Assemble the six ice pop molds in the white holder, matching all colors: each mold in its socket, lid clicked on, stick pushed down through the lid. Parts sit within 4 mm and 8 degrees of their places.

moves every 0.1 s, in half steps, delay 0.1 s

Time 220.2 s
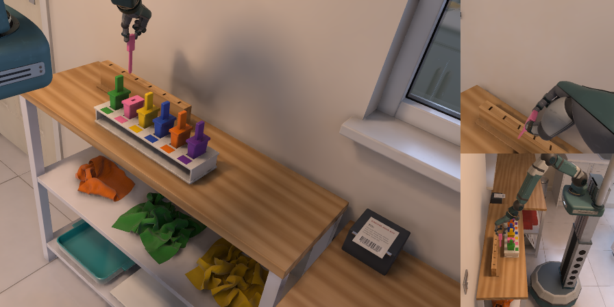C536 R449626551478596518561499579009t515530624i516563625m507545562e434497477

R547502421494504493500
R542506431494504493500
R533512448494504495500
R521514466
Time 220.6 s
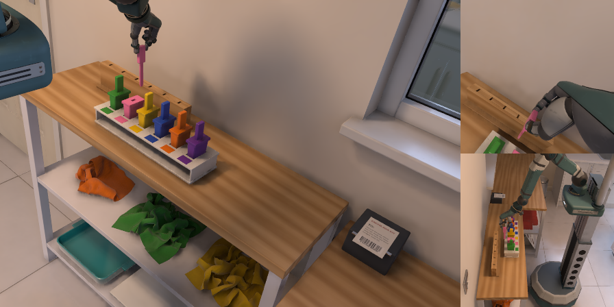C536 R459627534484598514563499577009t515530624i516563625m507545562e439494473

R512512484
hold
R502500499
hold
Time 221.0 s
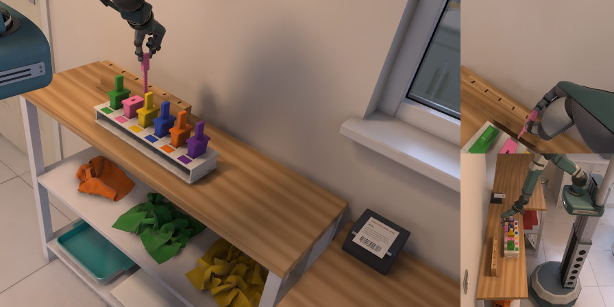C536 R460628532484598514564499577009t515530624i516563625m507545562e441495473

R496500495
R480502475505504503500
R463502455509506503500
R464502457t503516495
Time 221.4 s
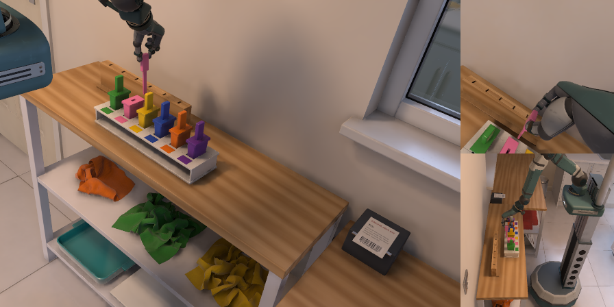C536 R458629529483597516565499576009t515530624i516563625m507545562e440494472

R477504473504502501500
R491508490
R498512499
R500514500
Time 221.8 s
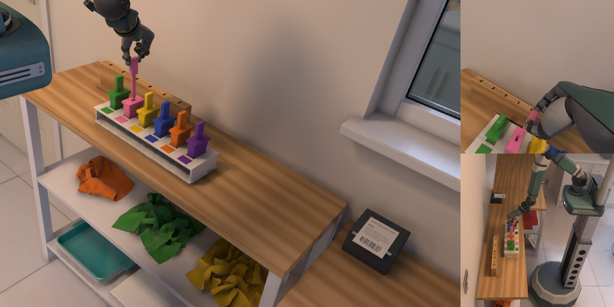C536 R454630524483597519566497575009t517530624i516563625m507545562e439495473

R500514500
R502518499498500501500
R501524498496498499500
hold
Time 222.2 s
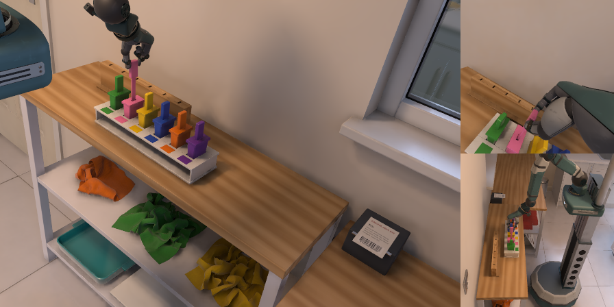C536 R454633524483597519566497575009t517530624i516563625m507545562e440498475

R502508499
hold
hold
R500502500t500515495
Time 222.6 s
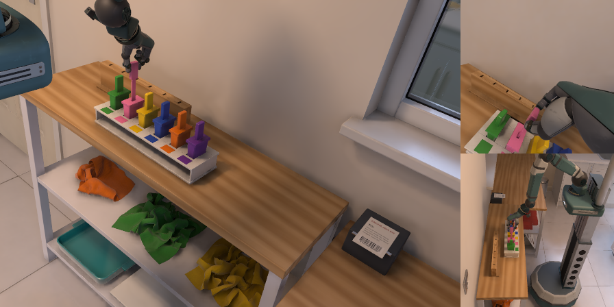C536 R454634524483597518565498576009t517530624i516563625m507545562e440498475

hold
hold
R500498500t500510498i501489497
Rt500502499i500497499
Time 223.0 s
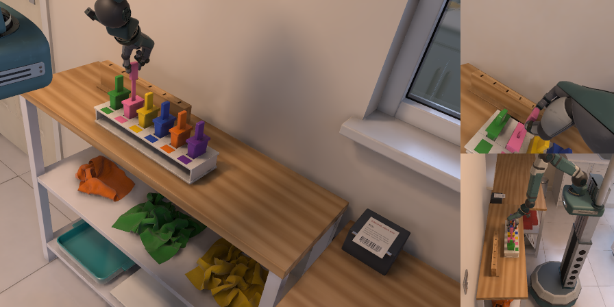C536 R454634524483597518565498576009t517530624i516563625m507545562e440498475

R500496500t500499500i500502500
R500494500t501497500i501504500
R500482500t501496500i501505500
R500468500i500503500
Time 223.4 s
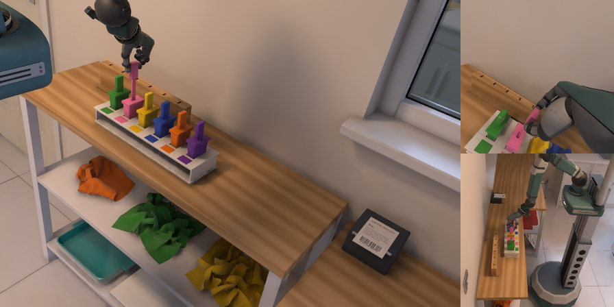C536 R454633524483597518565498576014t517526624i516567625m507545562e440497474

R499462498t499498500i499503500m500499504
R496468495m500498507
R485480486500498500500t498499500m500499509
R475492474
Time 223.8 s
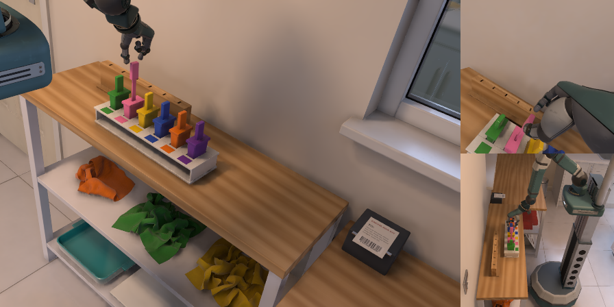C536 R453626523483597518565498576017t516524624i515570625m507543569e438491471

R479502479500498500500m500501505
R489512493
R498526499
R499538498
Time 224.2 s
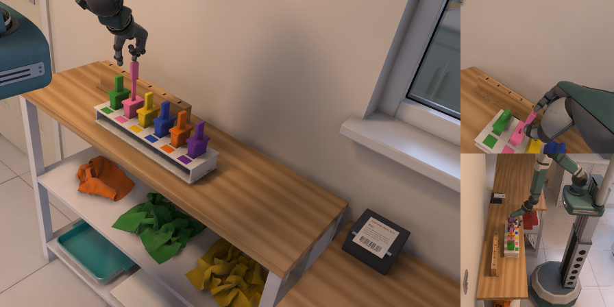C536 R450629520483597518564497577018t515524624i516569625m507544574e438492472

R498552494
R499558496
R499560496i499502501
R499560496
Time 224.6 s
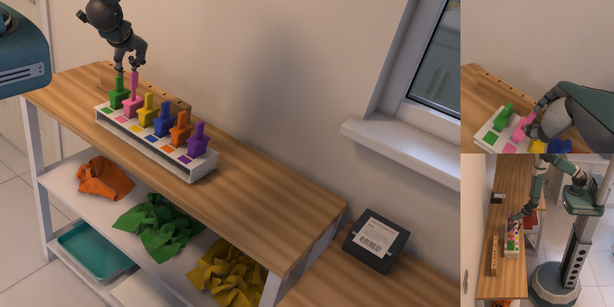C536 R451637519483597518564497577017t515524624i516569625m507544574e440500477

R498556499
R498552499i499503500
R498536499
R498520499
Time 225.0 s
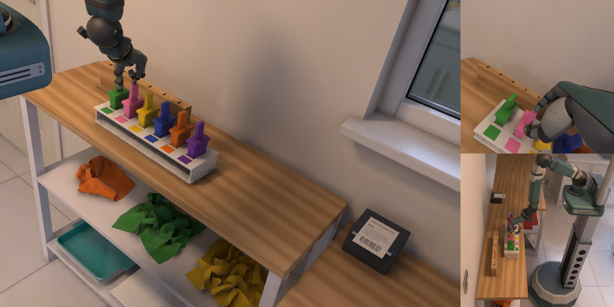C536 R451644519484597519564496576018t515524624i515569625m507544574e442508480

Ri499503501
hold
R496514499i499503502
R495494497494498502500
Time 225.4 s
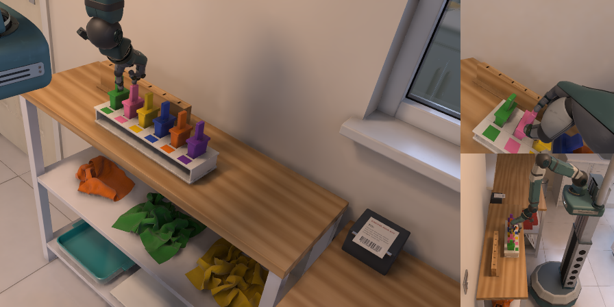C536 R451644519484597519564495577018t515524624i515569625m507544574e442508480

R493472492494496500500t500492500i499512501
R488456481491486492500t500487501i500515500
R483452463487476485500i500509499
R478456454487472483500t500494500
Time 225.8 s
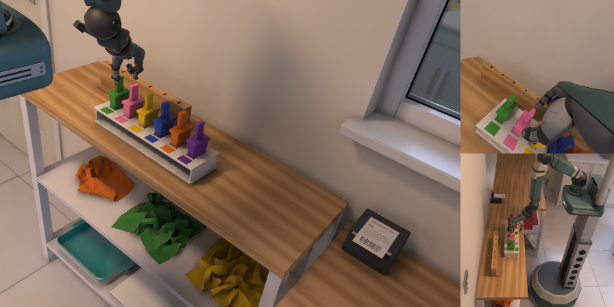C536 R449637515488599512556497583035t515513625i515584626m507544574e439499476

R480462456487474483500i501499500
R482468462488476487500
R485474465490480488500i500499500
R487480471493484492500
